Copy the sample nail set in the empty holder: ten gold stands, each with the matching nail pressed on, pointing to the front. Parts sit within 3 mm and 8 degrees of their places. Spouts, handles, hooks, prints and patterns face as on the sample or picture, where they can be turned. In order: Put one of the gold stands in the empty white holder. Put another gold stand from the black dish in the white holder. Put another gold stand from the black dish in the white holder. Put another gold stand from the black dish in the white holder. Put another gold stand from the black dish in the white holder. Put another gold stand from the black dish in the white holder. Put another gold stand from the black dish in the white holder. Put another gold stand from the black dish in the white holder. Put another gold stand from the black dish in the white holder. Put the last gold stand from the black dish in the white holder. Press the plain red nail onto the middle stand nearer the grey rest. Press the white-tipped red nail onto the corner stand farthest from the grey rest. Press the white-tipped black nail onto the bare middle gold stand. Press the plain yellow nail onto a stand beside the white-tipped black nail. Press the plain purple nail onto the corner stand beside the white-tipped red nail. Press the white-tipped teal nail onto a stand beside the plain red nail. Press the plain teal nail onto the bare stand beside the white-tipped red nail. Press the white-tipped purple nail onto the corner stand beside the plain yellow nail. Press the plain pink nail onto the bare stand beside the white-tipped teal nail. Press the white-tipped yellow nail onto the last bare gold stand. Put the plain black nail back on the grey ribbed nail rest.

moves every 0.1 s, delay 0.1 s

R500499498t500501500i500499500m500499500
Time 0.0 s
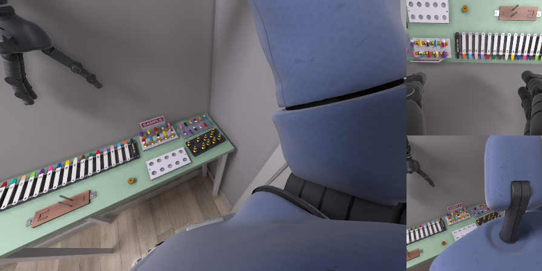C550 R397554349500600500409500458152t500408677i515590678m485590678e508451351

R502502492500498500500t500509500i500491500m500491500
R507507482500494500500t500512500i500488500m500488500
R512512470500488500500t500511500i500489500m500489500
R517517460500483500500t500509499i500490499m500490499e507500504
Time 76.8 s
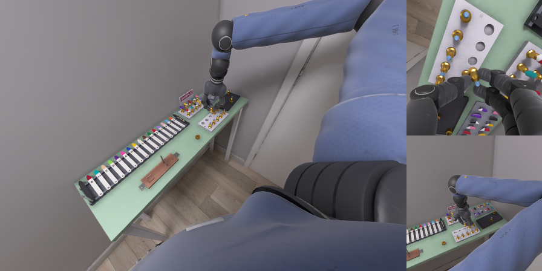C550 R517621407494598520404489525003t500486676i515514679m485509677e626510377

R500508499
hold
hold
hold
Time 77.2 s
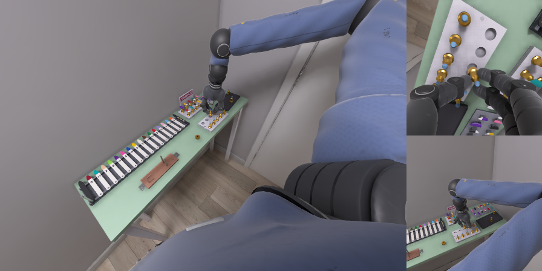C550 R517624407493598519404489525003t500486676i515514679m485509677e626512378

R501500498499500505500
R503503498499500508500
R504505498499500506500
R501506499
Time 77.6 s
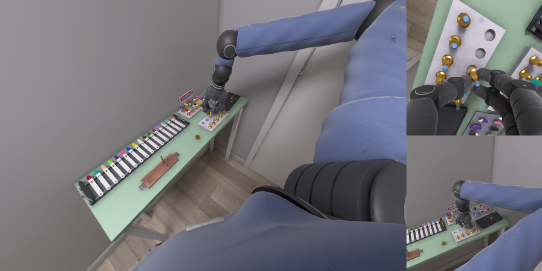C550 R518625407486597518405482525003t500486676i515514679m485509677e633516375

R498505499
R498503499
R500501499
hold
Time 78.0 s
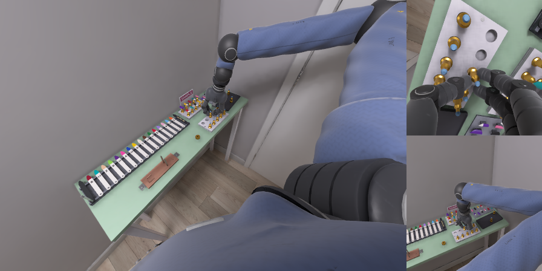C550 R518627407486597518405481525003t500486676i515514679m485509677e633517375

hold
hold
R499500498t500502500i500495498
R499501498t500501500i500498499
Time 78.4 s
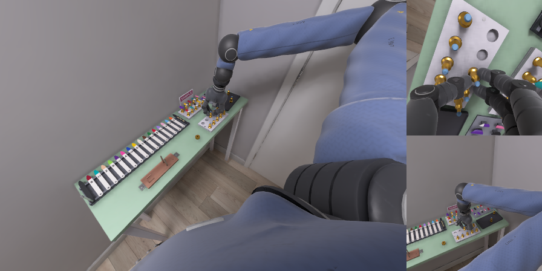C550 R518628407486597518405481525004t500485677i515514679m485509677e633518375

Rt500499500i500501500m500501500
R500499499t500498499i500503500m500503500
Rt500497499i500504500m500504500
Rt500496500i500504500m500505500
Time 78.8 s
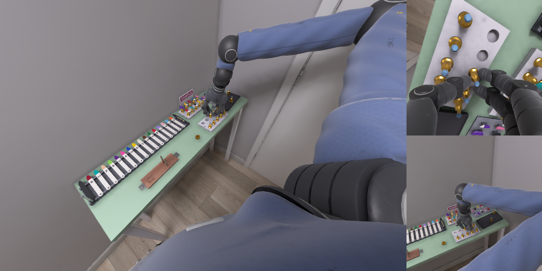C550 R518628407486597518405481525009t500483676i515517679m485512677e633518375

Rt500496500i500504499m500507500
Ri500502499
Rm500505501
hold
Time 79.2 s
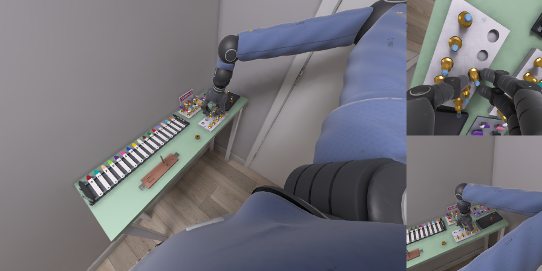C550 R518628407486597518405481525017t500479676i515520678m485519678e633518375

Ri500499500
hold
R499497499
R499490499
R501481500e504493495
R507475507e510491491
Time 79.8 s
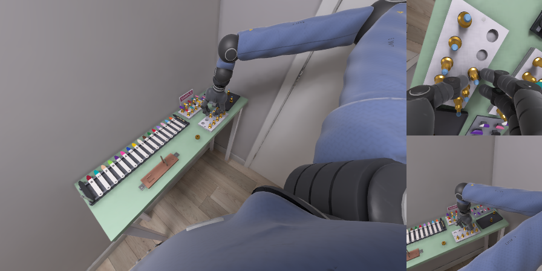C550 R518626407486597518405481525017t500479676i515519678m485519678e634516374

R515475515500500499500
R524481526
R530490533501500498500
R533495536501500497500e514505491
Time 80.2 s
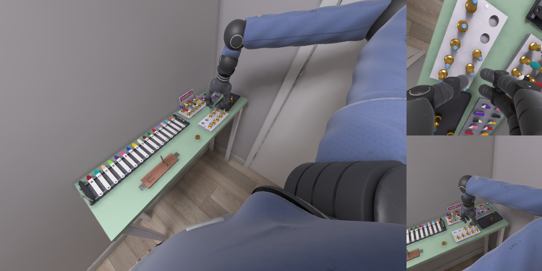C550 R528617419487597518405482525017t500479676i515519678m485519678e640516369

R533496536501500497500e511502492
R533495536501500497500e511504493
R533495536e508506495
R532498535502500498500e506505496
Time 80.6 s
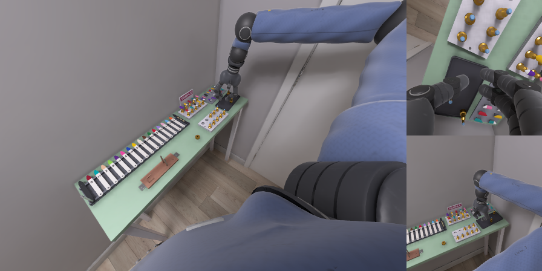C550 R541616433490598518404485525017t500479676i515519678m485519678e644517366

R530501531502500497500e505504497
R521504522
R513506514501500498500
R506504506
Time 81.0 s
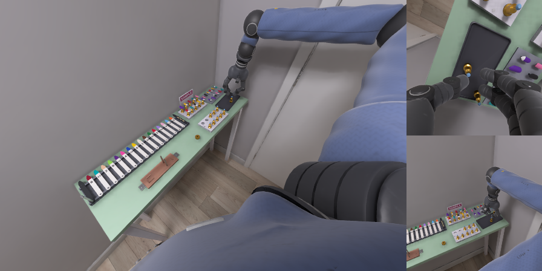C550 R553618446492598519404488524017t500479676i515519678m485519678e645518365

hold
hold
hold
R499507499
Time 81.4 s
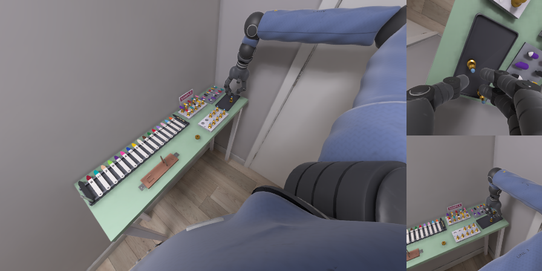C550 R553618446493598519404488524017t500479676i515519678m485519678e645518366

R499515499
R499518499
R500518498
R500513498
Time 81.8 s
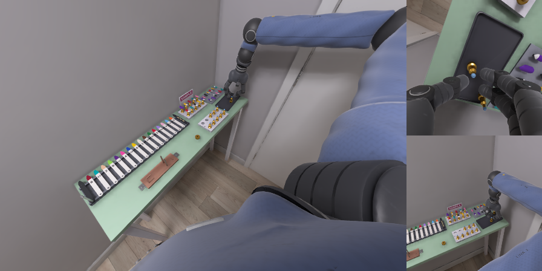C550 R553625447493598519404488524017t500479676i515519678m485519678e645522367

R500507498
hold
hold
R499498499
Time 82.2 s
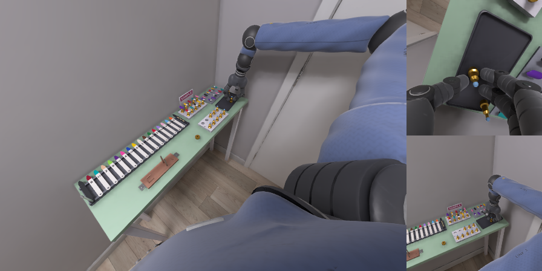C550 R553629446493598520404488524017t500479676i515519678m485519678e645523367

hold
Rt500504500i500495500m500495500
hold
Rt500504501i500494500m500494500
Rt500504501i500494500m500494500
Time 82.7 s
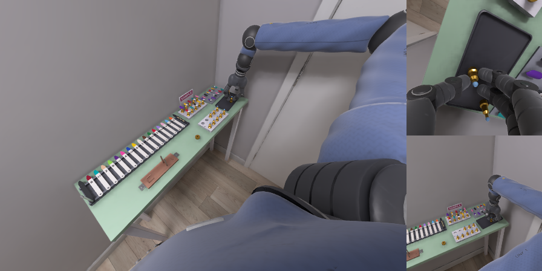C550 R553629446493598519404488524008t500483677i515514679m485514678e645523367

Rt500505500i500494500m500494500
Rt500500499i500500499m500494499
Rt500503498i500497498m500499499
Rt500505498i500495498m500499499
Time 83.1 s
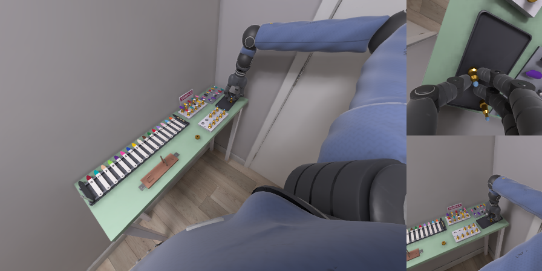C550 R553629446493598519404488524004t500484677i515514678m485509678e645523367

hold
hold
R499489499e500495499
R499480498
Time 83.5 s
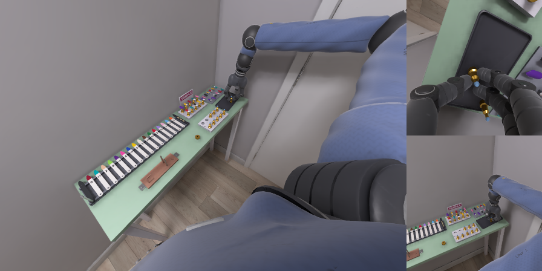C550 R553626446493598519404488524003t500486677i515514679m485509677e645522366

R495472493
R489470487
R479476477
R470486468e492491504
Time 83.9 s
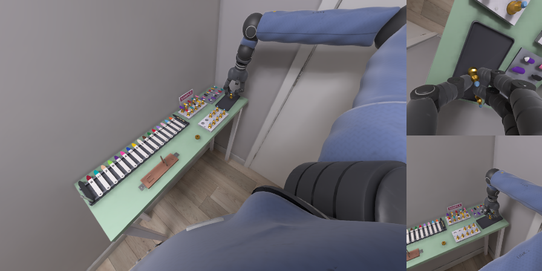C550 R547616439493598520404488524003t500486677i515514679m485509677e644518366

R467494464e490491506
R466497463e488493508
R465498462e486493509
R466498463e484493510
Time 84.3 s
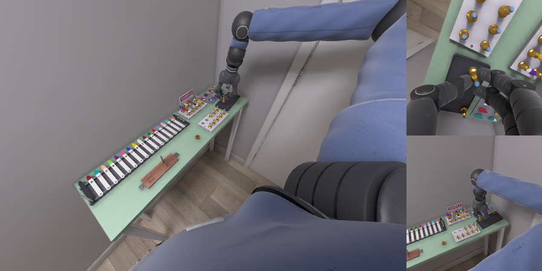C550 R534615425493598520404488524003t500486677i515514679m485509677e639513369

R467497463e483493510
R466497462e481492511
R466499462e479492512
R467503464e477493513
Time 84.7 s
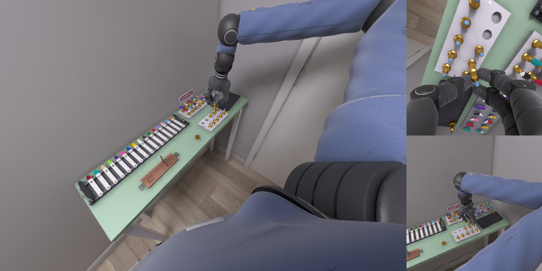C550 R517615407493598520404488524003t500486677i515514679m485509677e629508375

R475511472
R483517481
R492517490
R498514496
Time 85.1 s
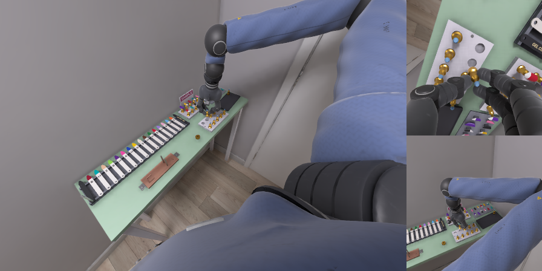C550 R512622400493598520404488524003t500486677i515514679m485509677e621509380

R500506498
hold
hold
R500501499499500504500
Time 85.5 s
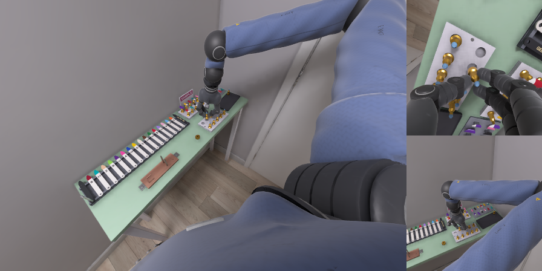C550 R512623400493598520404488524003t500486677i515514679m485509677e621510380

R502504499499500507500
R503505499
R501505499500500502500
R498505499
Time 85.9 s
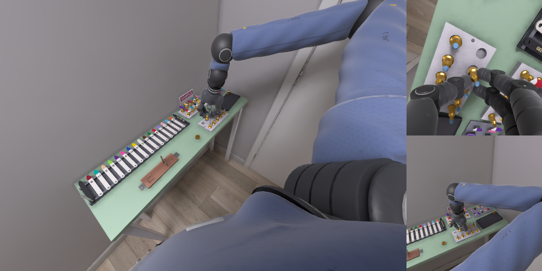C550 R512626400486597518405482524003t500486677i515514679m485509677e627515378

R499504498
hold
R500500499
Rt500503499i500494497
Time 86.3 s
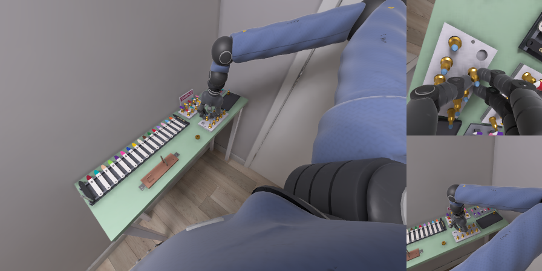C550 R512628400486597518405482524003t500486677i515514679m485509677e627516378

hold
Rt500502499i500495498
R499499498t500501500i500499500
R499501498t500499500i500501501m500501500
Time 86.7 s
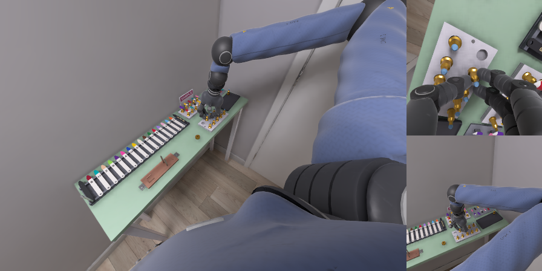C550 R512628400486597518405482524004t500485677i515514679m485509677e627516378

Rt500498500i500502500m500503500
Rt500497500i500503500m500504500
R500498499t500496499i500505499m500505500
Rt500496499m500507500
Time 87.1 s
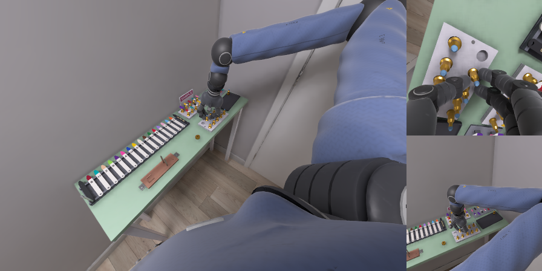C550 R512628400486597518405482524010t500482677i515517679m485512677e627516378

Rm500506501
Ri500501500m500505501
hold
hold
R499489499e502494497
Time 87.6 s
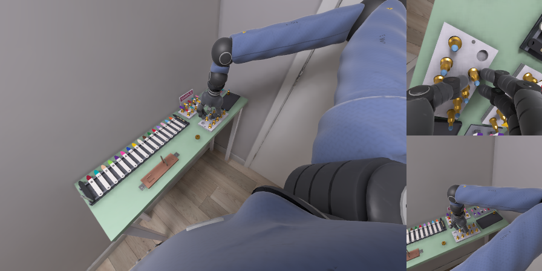C550 R512628400486597518405482524017t500479676i515520679m485518678e627516378

R500479500
R505473508
R511474518500500499500
R518481531
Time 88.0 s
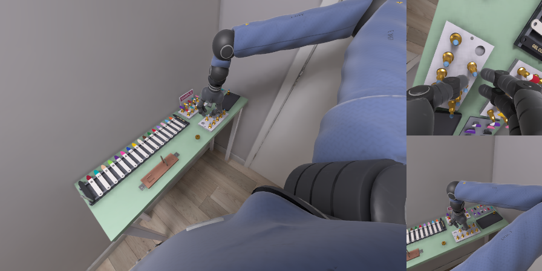C550 R515618405487597518405482524017t500479676i515520679m485518678e630512375

R523490541500500499500e515503491
R526496546500500498500e513503493
R526497546e509504495
R526497544501501498500
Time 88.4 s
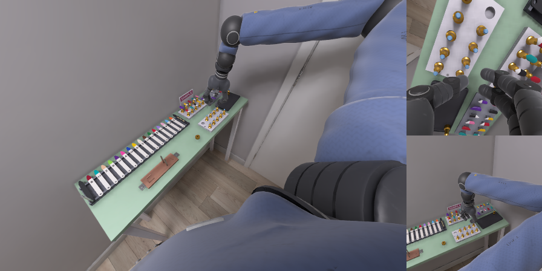C550 R524616422488598518404484524017t500479676i515520679m485518678e635513372

R526496545
R526497545502500499500
R526497545502500498500e500502501
R526497545e496500503
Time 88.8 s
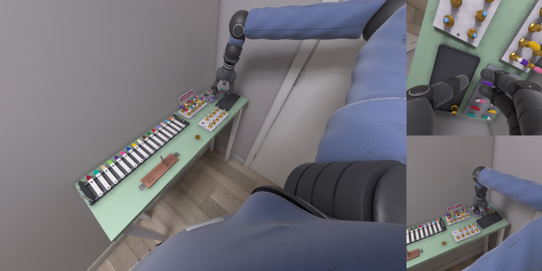C550 R537616445490598518404485524017t500479676i515520679m485518678e636515372

R525497544502500498500e495502504
R525500543e492502506
R522501539501500498500
R516504529
